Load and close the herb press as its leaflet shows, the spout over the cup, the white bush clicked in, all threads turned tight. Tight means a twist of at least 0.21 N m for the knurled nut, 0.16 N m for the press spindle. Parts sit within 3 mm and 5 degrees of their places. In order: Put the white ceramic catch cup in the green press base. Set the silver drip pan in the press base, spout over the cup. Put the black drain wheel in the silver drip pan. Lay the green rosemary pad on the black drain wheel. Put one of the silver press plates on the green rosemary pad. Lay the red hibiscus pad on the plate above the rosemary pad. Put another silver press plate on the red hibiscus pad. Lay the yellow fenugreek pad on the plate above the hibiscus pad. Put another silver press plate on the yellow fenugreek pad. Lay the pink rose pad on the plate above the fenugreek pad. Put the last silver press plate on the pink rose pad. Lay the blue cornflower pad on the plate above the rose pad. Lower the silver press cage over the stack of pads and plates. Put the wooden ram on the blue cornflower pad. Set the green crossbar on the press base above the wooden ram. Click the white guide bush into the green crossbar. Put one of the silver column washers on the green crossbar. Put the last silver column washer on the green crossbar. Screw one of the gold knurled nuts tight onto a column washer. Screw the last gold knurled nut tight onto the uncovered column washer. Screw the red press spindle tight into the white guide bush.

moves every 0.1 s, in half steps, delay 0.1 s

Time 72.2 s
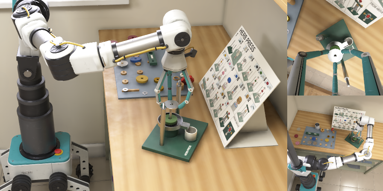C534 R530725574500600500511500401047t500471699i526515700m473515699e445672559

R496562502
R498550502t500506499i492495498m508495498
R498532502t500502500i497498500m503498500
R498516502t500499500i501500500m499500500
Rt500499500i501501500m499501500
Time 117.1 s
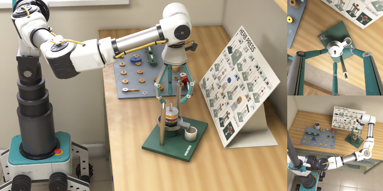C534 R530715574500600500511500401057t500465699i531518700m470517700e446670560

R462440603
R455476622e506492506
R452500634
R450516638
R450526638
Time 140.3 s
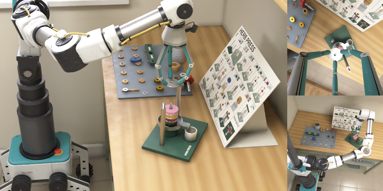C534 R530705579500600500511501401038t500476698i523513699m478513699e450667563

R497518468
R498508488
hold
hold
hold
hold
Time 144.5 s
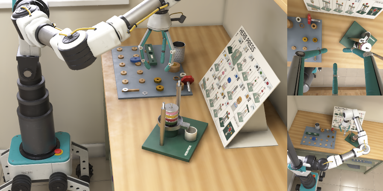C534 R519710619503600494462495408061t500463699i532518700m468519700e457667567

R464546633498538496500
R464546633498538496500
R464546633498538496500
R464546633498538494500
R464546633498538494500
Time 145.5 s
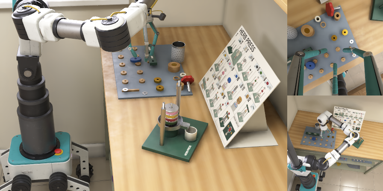C534 R507730672505599487419496441061t500463699i532518700m468519700e484666599

R466544633498538492500
R467544629498538492500
R469540619498538492500
R472534601498538492500
R477528577500536492500e517504577
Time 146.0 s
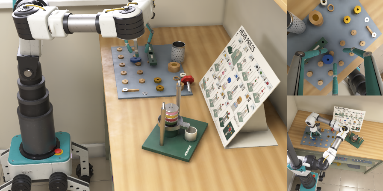C534 R501739698506598484406500465061t500463699i532518700m468519700e494668624

R486516549500526492500e508498544
Re503500520
hold
hold
hold
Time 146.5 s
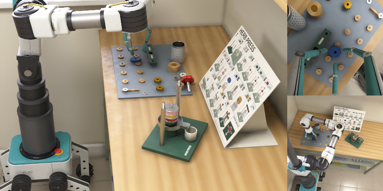C534 R499742706507598482402503478061t500463699i532518700m468519700e495668630

hold
hold
hold
R498500500
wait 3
R498508500500488504500
R498520498498478506500
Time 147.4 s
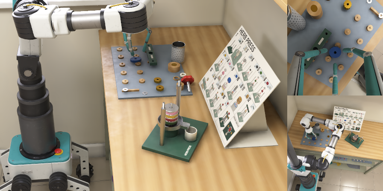C534 R499742706507598483402503478061t500463699i532518700m468519700e495668630

R500528498498468508500
R500532498498468506500
R500534496498476504500
R498534496
R500526496
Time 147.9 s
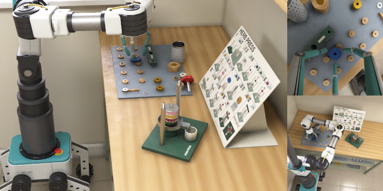C534 R499749705506598482408499460061t500463699i532518700m468519700e495672629

R498514498500496500500t500503500i497499500m503498500
R498504500500498500500t500505500i495498500m505497500
R498500502500500500500t500505500i495497500
Rt500505500i495497500m505497500
Rt500505500i495497500m505497500
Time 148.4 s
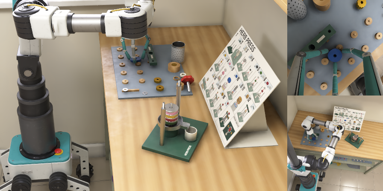C534 R499751704506598483409498458052t500467700i528516700m472516700e495674628

Rt500505500i495497500
Rt500503499i496497499m504498499
Rt500507498i491494497m509495497
Rt500508497i488493496m511493496
Rt500508498i489494497m511494497
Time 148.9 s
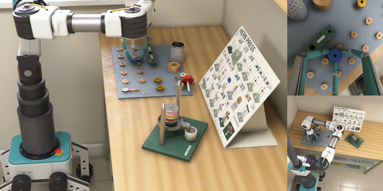C534 R499751704506598483409498459047t500470699i526515700m474515700e496674629

R498484502
R498458502
R501434486500504500500
R508416460502510498500
R515416429504518498500
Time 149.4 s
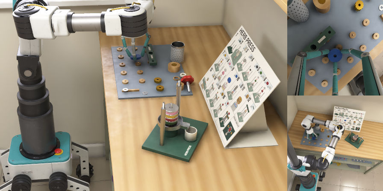C534 R499746704506598482409498459046t500471699i525515700m474515699e495671628

R522428399506520498500
R527442381506522498500
R529450371506522498500e447484372
R530452367504522498500
R528452367504522498500
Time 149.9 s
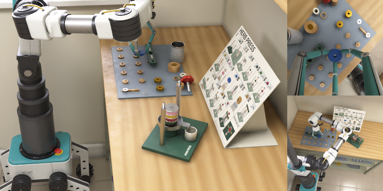C534 R504733684505599486404501472046t500471699i525515700m474515699e488666607

R528452367504522500500
R530452367504524500500
R530452367504524500500
R530452367504522498500
R530452367504522498500
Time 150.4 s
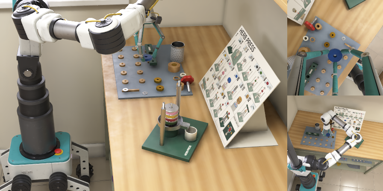C534 R510723657504599489401502488046t500471699i525515700m474515699e474665584

R530452367504522498500e425500427
R530452367504524500500
R530452367504524500500
R530454367504522500500
R530454367504522500500
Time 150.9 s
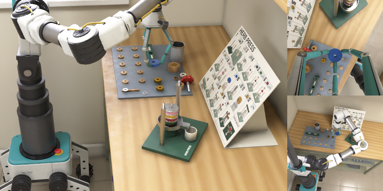C534 R517714629503600493400503504046t500471699i525515700m474515699e460665570

R530452367504522500500
R530450367504522500500
R530456367504522500500
R530468365504522500500
R530482365502524500500
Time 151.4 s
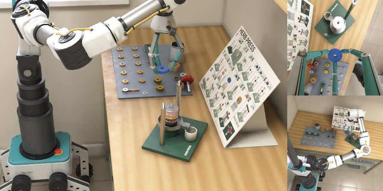C534 R523705602501600496402502519046t500471699i525515700m474515699e451666564

R527498371502524500500
R523514389502524500500
R518528415502522500500
R510528444502518500500
hold
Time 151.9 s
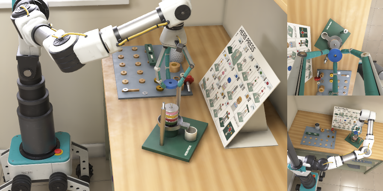C534 R529706576499600500407500537046t500471699i525515700m474515699e448667561

R500506492500506498500
hold
hold
hold
hold
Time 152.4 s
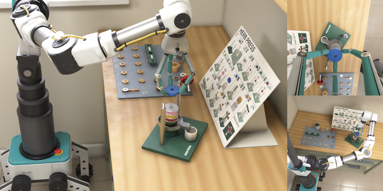C534 R530708573500600500408500540046t500471699i525515700m474515699e447668561

hold
Rt500507499i488495497m510493498
hold
R498496504
hold
Ri490493497m512495497
hold
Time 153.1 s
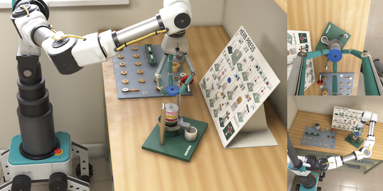C534 R530708574500600500408500540046t500470699i524515699m473514700e447668561

hold
R496514502
R494532500
R494554500
R496568500
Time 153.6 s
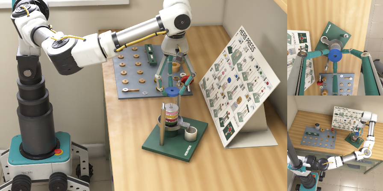C534 R530710574500600500408500540046t500470699i525514699m474515699e447669560

R496566502e488516490
R498556502t500506499i492496498m508495498
R496534502t500502500i497499500m503498500
R496518502t500499500i501500500m499500500
Rt500499500i501500500m499501500
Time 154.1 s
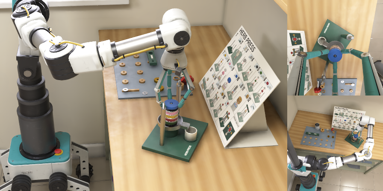C534 R530723573500600500408500540047t500470699i526515700m473515700e444672558

Rt500498500i502501500m499501500
Rt500498500i502501500m498501500
Rt500498500m498501500
Ri502501500
Rt500499500m499501500
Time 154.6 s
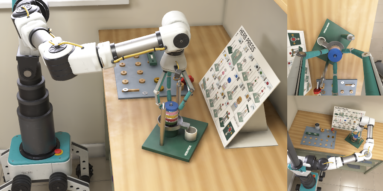C534 R530724573500600500408500540053t500467699i528516700m471517700e444672558

R498484502
R498458504t500499500
R498422504t500495500i505503500m496503500
R498390506t500492500i508504500m493504500
R501388530t500493500
R505412570
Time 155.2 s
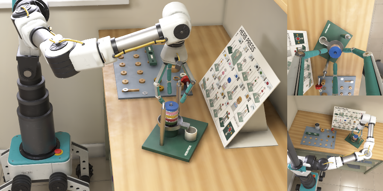C534 R530711574500600500408500540067t500460699i535520700m466520700e447668561

R509446610i501501500
R514472635e549478536
R514490645
R514500649
R514508649
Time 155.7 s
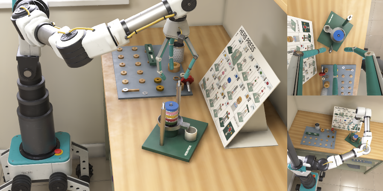C534 R533703596500600500408500540071t500458699i537521700m464521700e457663568

R514518649
R514524647
R514528645
R514532645e558498558
R514532645
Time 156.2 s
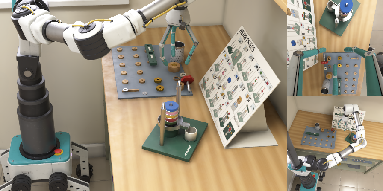C534 R536707626500600499408500540071t500458699i537521700m464521700e469663579

R514534645
R512534645
R514534645
R514532645
R514532645
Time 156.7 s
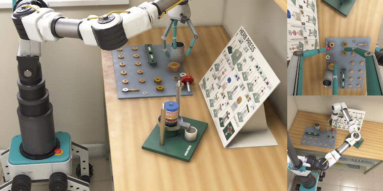C534 R540714652500600500408500540071t500458699i537521700m464521700e479663591

R514532645
R514532645
R514532645
R514532643
R512532639
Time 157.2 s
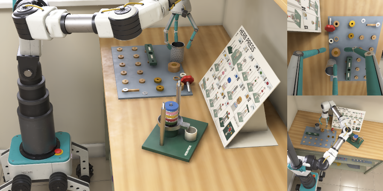C534 R544722685500600500408500540071t500458699i537521700m464521700e492665617

R509530622
R508524600
R503518568
R500510538
hold
